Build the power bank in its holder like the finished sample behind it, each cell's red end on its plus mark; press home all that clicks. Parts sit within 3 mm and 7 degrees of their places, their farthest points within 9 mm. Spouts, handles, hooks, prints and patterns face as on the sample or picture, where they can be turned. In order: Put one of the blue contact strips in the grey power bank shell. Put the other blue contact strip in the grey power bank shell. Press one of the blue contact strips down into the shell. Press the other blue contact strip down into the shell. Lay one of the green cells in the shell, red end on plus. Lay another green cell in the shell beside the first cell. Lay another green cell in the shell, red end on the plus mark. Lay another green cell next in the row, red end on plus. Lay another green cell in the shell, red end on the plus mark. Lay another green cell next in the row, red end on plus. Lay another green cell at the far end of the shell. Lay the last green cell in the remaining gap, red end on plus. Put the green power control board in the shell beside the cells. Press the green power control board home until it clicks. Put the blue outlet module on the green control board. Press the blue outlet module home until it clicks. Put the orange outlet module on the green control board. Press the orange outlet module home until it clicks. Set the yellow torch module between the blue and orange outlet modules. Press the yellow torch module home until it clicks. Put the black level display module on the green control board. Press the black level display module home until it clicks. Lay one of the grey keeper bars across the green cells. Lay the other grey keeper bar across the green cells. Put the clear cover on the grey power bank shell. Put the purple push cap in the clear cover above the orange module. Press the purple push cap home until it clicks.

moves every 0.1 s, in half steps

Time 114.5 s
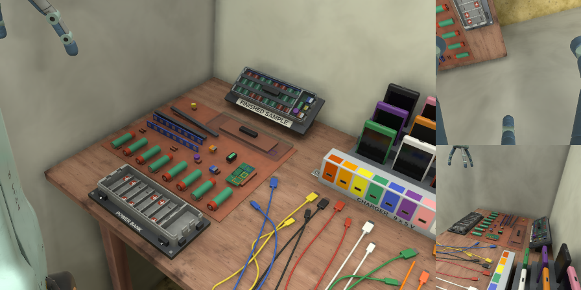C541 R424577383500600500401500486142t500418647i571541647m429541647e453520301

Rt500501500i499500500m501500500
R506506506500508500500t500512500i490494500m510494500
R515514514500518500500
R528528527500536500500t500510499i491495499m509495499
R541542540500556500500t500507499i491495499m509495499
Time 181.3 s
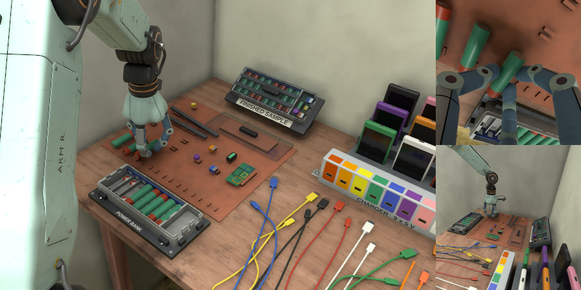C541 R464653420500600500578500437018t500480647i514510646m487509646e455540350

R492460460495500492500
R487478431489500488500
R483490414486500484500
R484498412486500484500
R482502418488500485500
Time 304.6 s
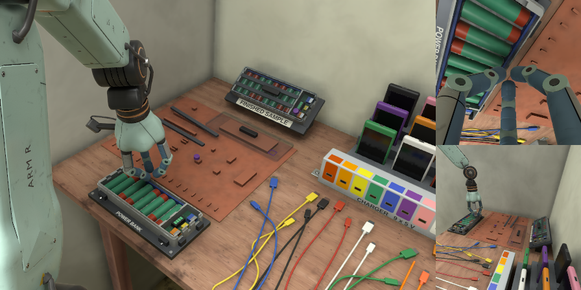C541 R469647394511599507563487576010t500487647i511506647m489507646e452526327

R516502550498502503500
R525502574498504503500
R529502593498504503500
R533502603499504506500
R534504608499504506500
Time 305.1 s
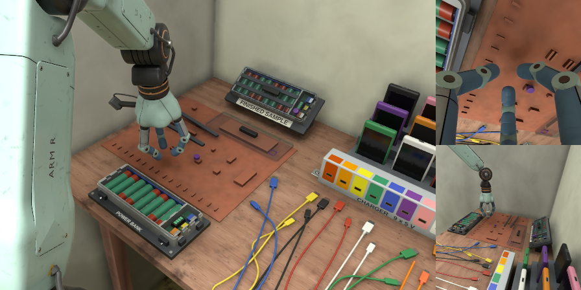C541 R475648415507600504566492575025t500480646i517510647m482510646e457535343

R536504609499504506500
R534502608499504506500
R534502608500504504500
R533504603500502504500
R531502597500502504500
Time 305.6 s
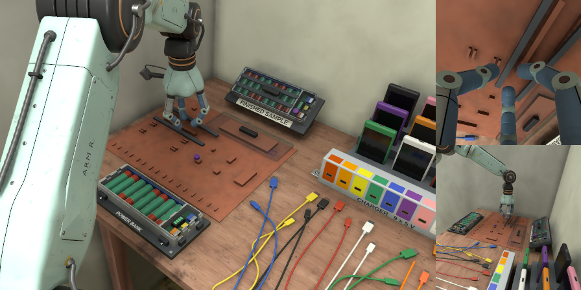C541 R484649444502600501569498573025t500480646i518510647m482510646e465555364

R526502580501504503500
R517500555501502503500
R509498531
hold
R501500503
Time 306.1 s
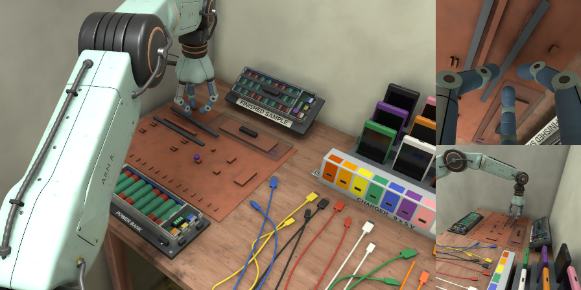C541 R488649457500600500570500572025t500480646i518510647m482510646e469571374

hold
hold
R500504500
R500512500
R500522500
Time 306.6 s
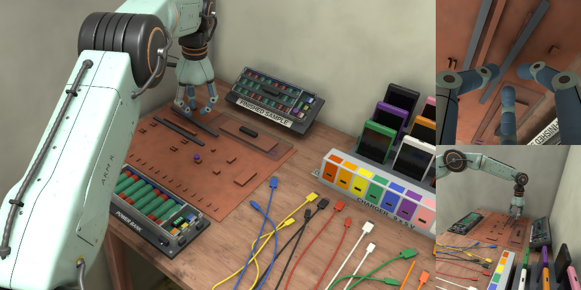C541 R488651458500600500570500572025t500480646i518510647m482510646e469572374

R502532501
R502532501
R500526500
R500514500
hold
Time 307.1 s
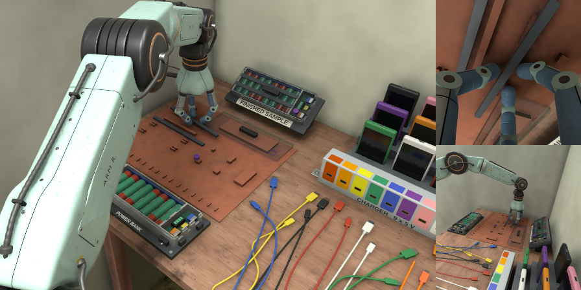C541 R488657458500600500570500572025t500480646i518510647m482510646e469574375

hold
Rt500501500i499499500
Rt500505500i496498500m508495500
hold
Rt500505500i495498500m504498500
Rt500501500i495497500m501499500
Ri497498500m501499500
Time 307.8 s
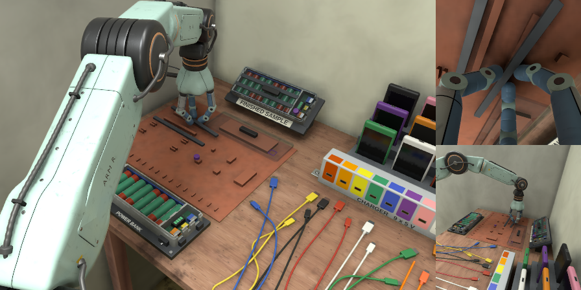C541 R488657458500600500570500572015t500484647i513508647m487508647e469574375

Rt500504498i496497497m506496497
Ri496497497
Rt500505498i496497497m506496497
R500494500t500505498m504497498
R500484500
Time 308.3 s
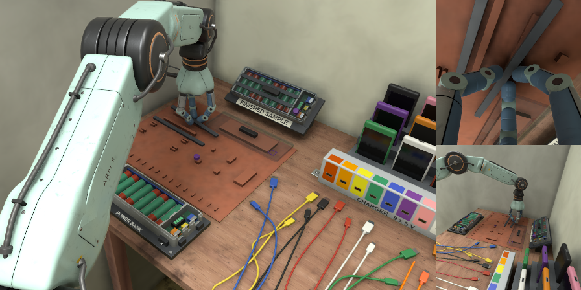C541 R488657458500600500570500572012t500484647i511507646m489507646e469574375

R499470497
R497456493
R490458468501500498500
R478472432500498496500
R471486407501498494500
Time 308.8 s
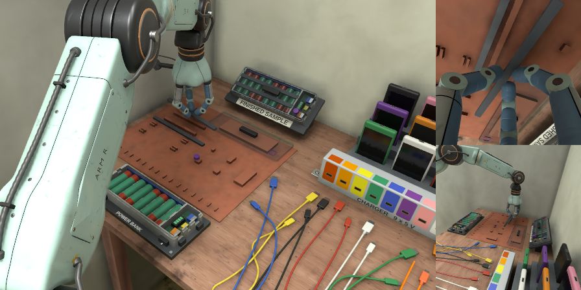C541 R486648450501600501569498572012t500484647i511507646m489507646e466561368

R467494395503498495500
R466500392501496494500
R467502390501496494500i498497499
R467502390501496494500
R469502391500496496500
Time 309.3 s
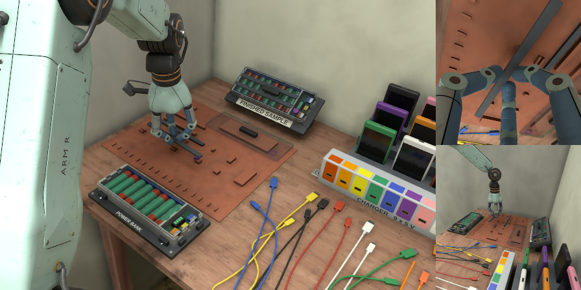C541 R478647421507600505567491574012t500484647i512507646m489507646e458537347

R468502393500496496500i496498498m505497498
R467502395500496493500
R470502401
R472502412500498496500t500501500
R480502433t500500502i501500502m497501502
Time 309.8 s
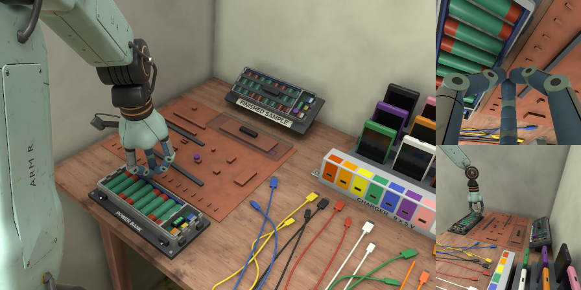C541 R470648394512599508564486576003t500489645i509505645m494504644e452526326

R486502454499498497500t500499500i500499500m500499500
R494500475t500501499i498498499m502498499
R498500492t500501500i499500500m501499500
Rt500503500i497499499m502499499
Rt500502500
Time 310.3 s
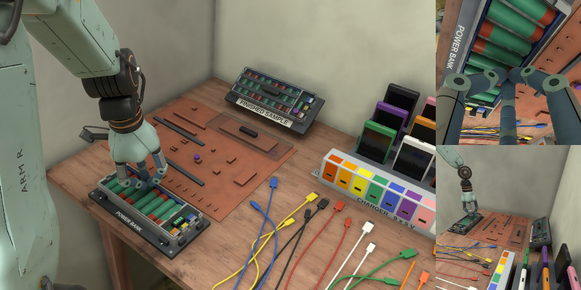C541 R468648387514599508563485576002t500490645i508504645m493503645e451524321

Rt500499501i501501501m497502501
Rm497502502
R505500510
R513500525499500502500i501501501
R525502546498500503500
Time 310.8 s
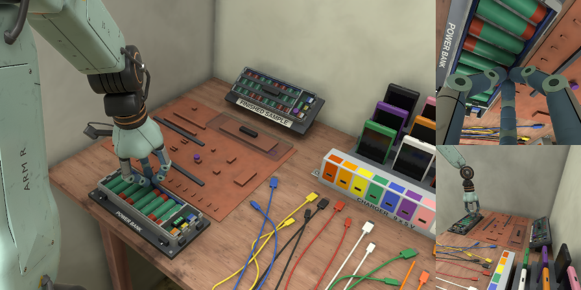C541 R470648391513599507563487577005t500489646i509505646m491505647e452525324

R535502564497500505500
R543502579496498507500
R548502586497498508500
R552504591499500506500
R550504590497500505500
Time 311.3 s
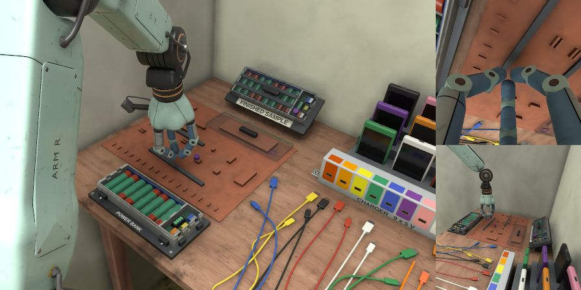C541 R482649413506600503563493577006t500489646i509506647m491505647e458534341

R549502592497498505500
R548502589499498506500
R546508585499500506500
R541514577499500506500
R529528551
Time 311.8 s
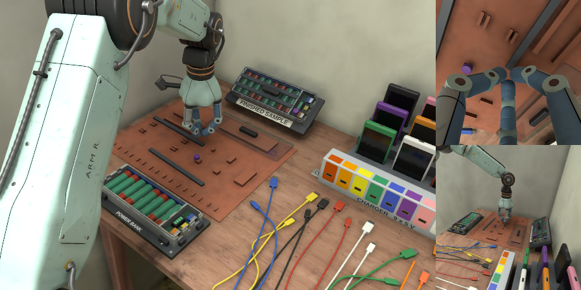C541 R494651436500600500563500578006t500489646i509506647m491505647e468551360

R514540523
R503534507502500501500
R499518502
R507508500
R515502498
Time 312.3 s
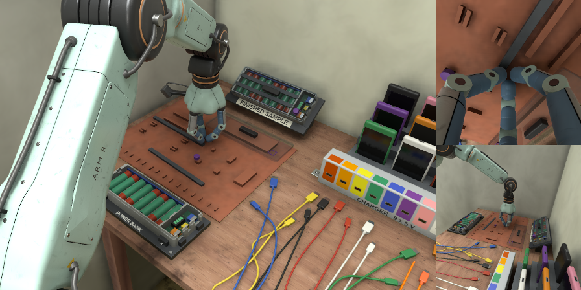C541 R495657438499600500563500578006t500489646i509506647m491505647e470556364

R521502497
R524502496
R525502494
R526502493
R528500489
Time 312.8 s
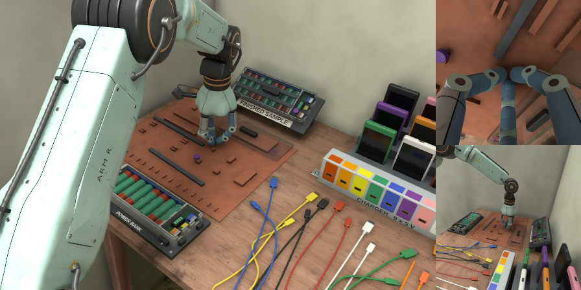C541 R502658436499600500563500578006t500489646i509506647m491505647e473556363

R528500485
R530500481
R530500481
R532498480498500499500
R530498481
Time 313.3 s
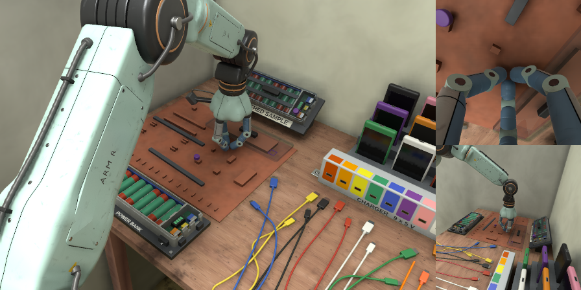C541 R510657431500600500563500578006t500489646i509506647m491505647e476555362

R528500482
R524498484
R511482493
R496464502500498500500
R471462517500494500500
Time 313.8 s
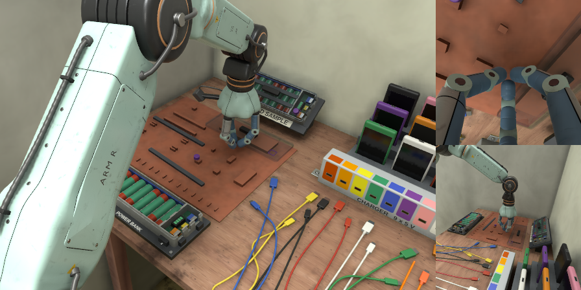C541 R513652429500600500562500579006t500489646i509506647m491505647e478553359

R446470530500490500500
R436480535500490500500
R438486535500490500500
R455490526500492500500
R471496517500494500500
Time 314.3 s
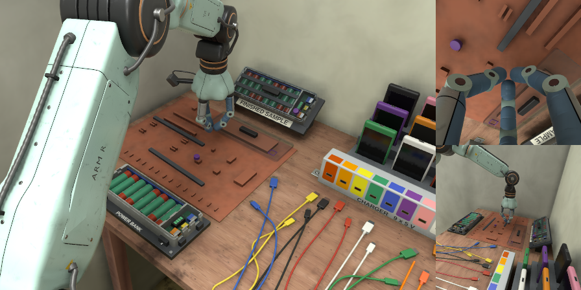C541 R499648437500600500555500584006t500489646i509506647m491505647e471553361

R483498508
hold
hold
hold
R497502501504496505500t500493500i506503500m494504500
R494504501509490508500
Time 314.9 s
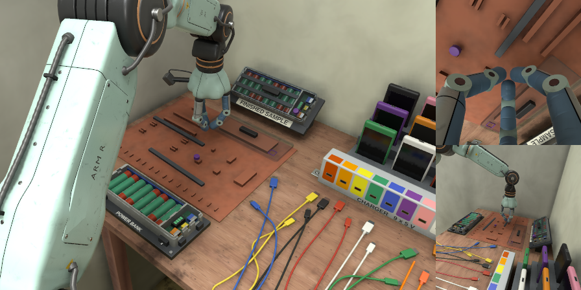C541 R497648438499600501553500585008t500487646i510506647m490506647e470553361

R491506499511484512500
R487510499514480516500
R486512500518478516500
R485510502520476517500
R483510501521476515500
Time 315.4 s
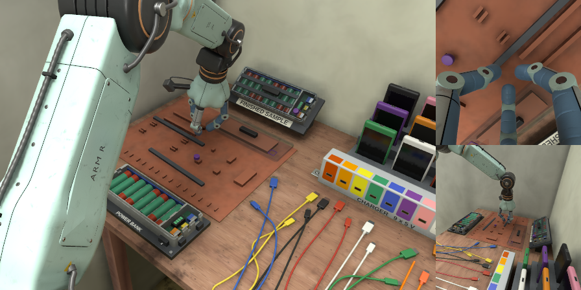C541 R494650438486598512539494592019t500482646i515509647m485509647e472550358

R484512499521478515500
R486512500519478514500
R487514502520480513500
R491522499514488508500
R498524499505496503500
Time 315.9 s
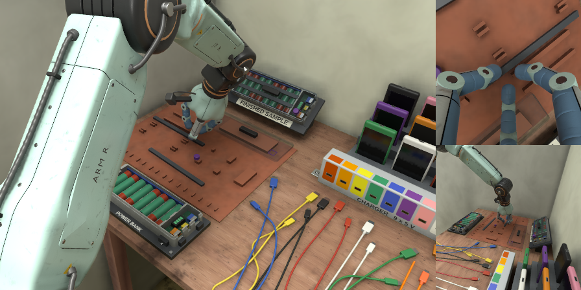C541 R489654439469592526522480596019t500482646i515509647m485509647e475550357

R500522500502498501500
R500514500
R500508500
hold
hold
Rt500504501i496498500m505497500
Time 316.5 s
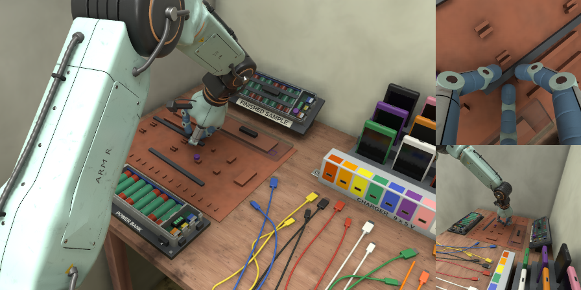C541 R489658439469591527521479596019t500482646i515509647m485509647e475552358

hold
Rt500505500i496497500
Rt500503499i496498498m504498498
Rt500505498i494496497m506496497
Rt500503499i496498498m505497498
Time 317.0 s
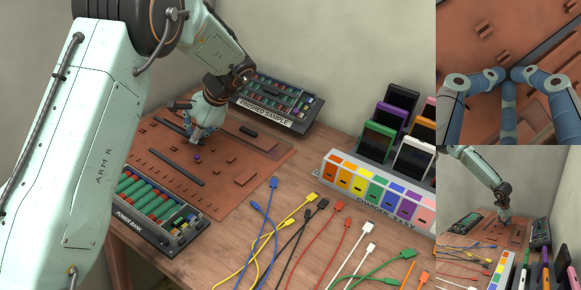C541 R489658439469591526521480596006t500488646i509505645m491506646e476552358

R502500501500498500500
R506500501500496500500t500502499
R511500502500494500500
R512500503500492500500
R514500500500492500500
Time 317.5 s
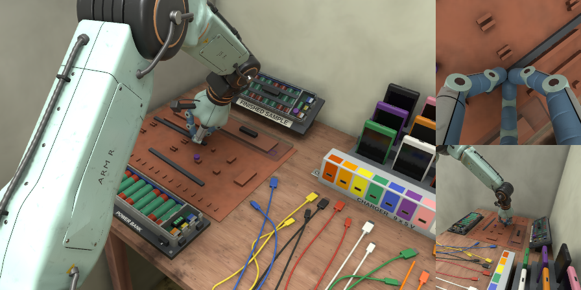C541 R491658439468591525517479596003t500489646i507504645m492506646e477553359

R519500493500494500500
R522500488500496500500
R523500486500496500500
R521502485500496500500
R520502487500496500500
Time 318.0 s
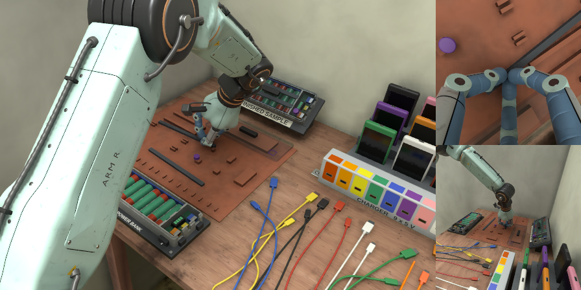C541 R496658436466591524513479597003t500490646i507504645m493506646e480554359

R515500491
R508500495
hold
hold
hold
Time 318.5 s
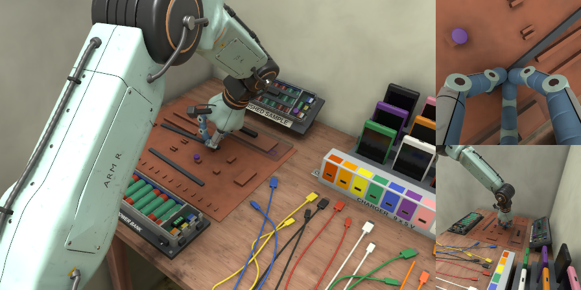C541 R498658435466591523512479597003t500490646i507504645m493506646e481554358

Rt500499500i501501501m499499499
Rt500495500i505503501m495501500
Rt500493501i508505502m492503501
hold
hold
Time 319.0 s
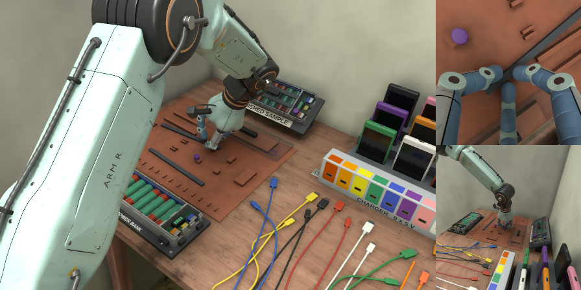C541 R498658435466591523512479597016t500484646i514508646m486508646e481554358

R499500502
R492500505500498500500t500498500
R485502509
R480502513500498500500
R477502514500496500500t500499501
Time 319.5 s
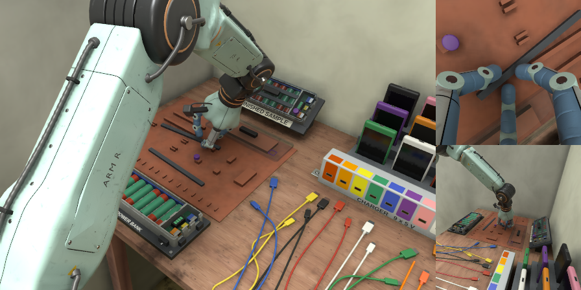C541 R496658437466591523510479597019t500482646i515509647m485509647e480554359

R477502514500496500500
R476502516500496500500
R477502514t500498501
R481502512500498500500
R488502509
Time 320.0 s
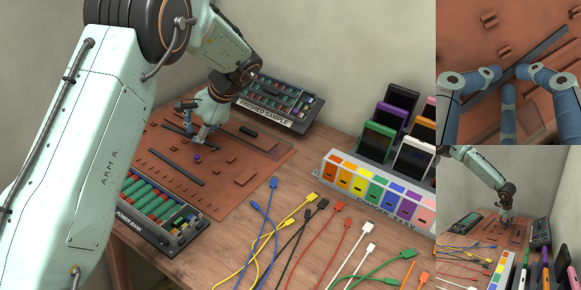C541 R490658440465591521507480598019t500483646i516509647m485509647e477555361

R495502504t500497501
hold
hold
Rt500504501i495497500m504497500
hold
Rt500505500m504498500
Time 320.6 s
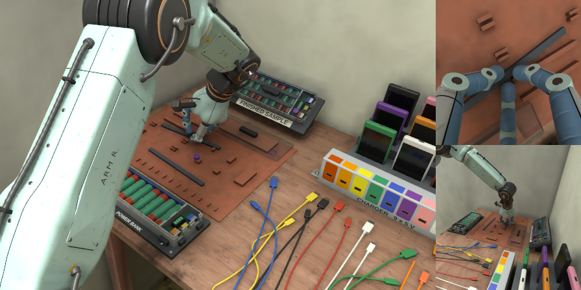C541 R489658441465591521507480598013t500486647i513507647m487507647e477555361

Rt500503499i496498498m504498498
R506502499t500504498i495497497m505497497
R513500494m505497498
R519500488
R523500486i499499500
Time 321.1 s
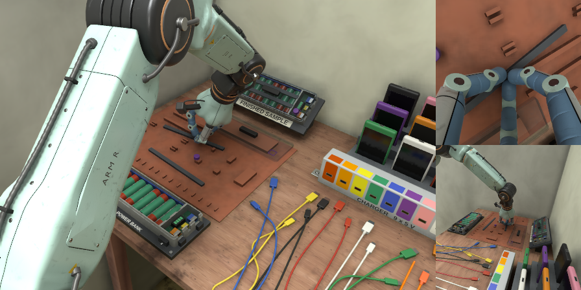C541 R492658439465591522507480598003t500489646i507504644m492506646e478555361

R523500486500498500500
R525500487
R523500486
R522500488
R515500491
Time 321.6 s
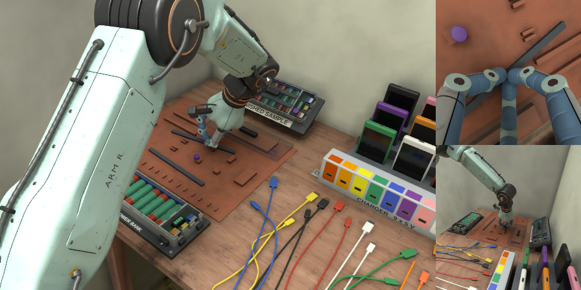C541 R498658435465591521506479598003t500489646i507504645m492506646e481555359

Rt500501500m501498499
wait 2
Rt500500499i501501501m500499500
Rt500497500i504503501m497501500
Rt500494501i507505502m494503501
Rt500494501i507505501m493503501
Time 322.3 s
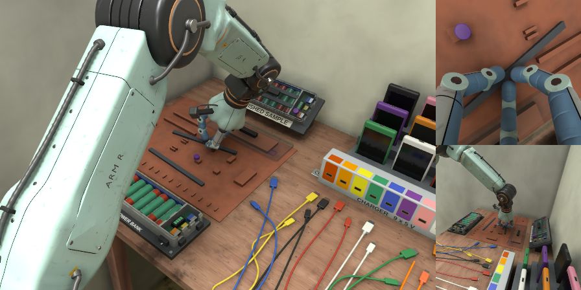C541 R499658435465591521506480598011t500486646i512507646m489507646e482555359

hold
Rt500496500
Rt500497501
Rt500497501i501500500
R502494501
R502480501
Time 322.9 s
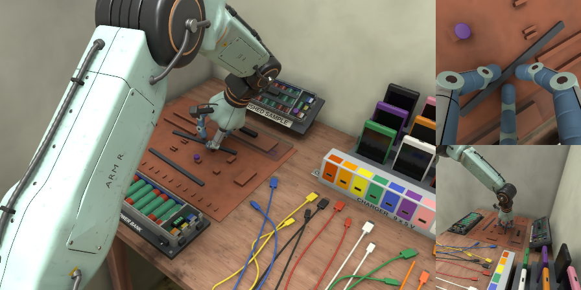C541 R499657435465591521506480598020t500481647i515509646m485509647e482555359

R499470502495506497500
R496470502489516491500t500501500
R494478506482524487500
R493484507479528485500
R495490508479530485500
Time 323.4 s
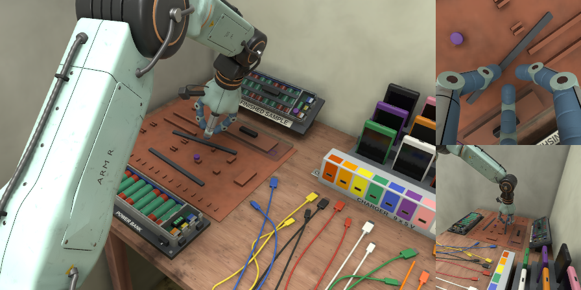C541 R498650436478597514523492597019t500482647i515509646m485509647e477552358

R495490508480532483500
R493490507481532481500
R493490507484532481500
R496492507487528483500
R497494505488524485500
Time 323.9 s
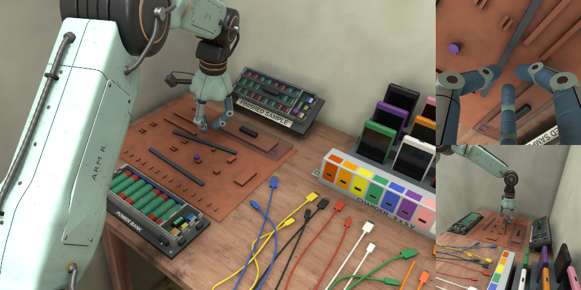C541 R497648438497600502548500587019t500482647i516509646m485509647e471553361

R498496503492516490500
hold
hold
hold
Rt500497501i503502501m497502501
Rt500482505i516509505m483509505
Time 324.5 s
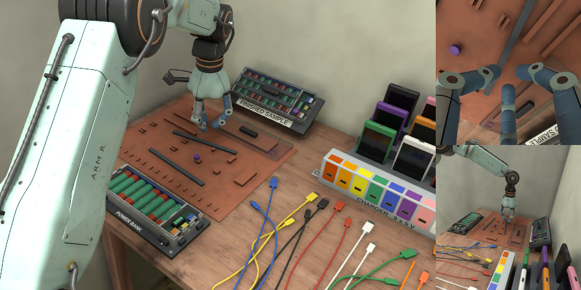C541 R497648438500600500553500585021t500481647i516509646m485509647e470554362

Rt500460506i536520506m464521506
Rt500448500i547527500m453527500
Rt500457495i540523495m460523495
Rt500474494
Rt500487496
